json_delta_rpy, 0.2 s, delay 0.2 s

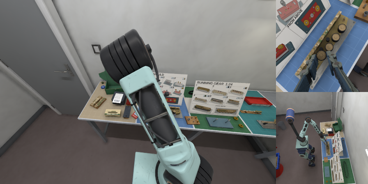R 457 2 108, 32 -30 -90, -67 -75 1, 28. Base. Head 6 46. Camera 1 142 747, 69 7 -72, 10 -100 0

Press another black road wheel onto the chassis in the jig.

{"arm": {"grip": 0.00}}
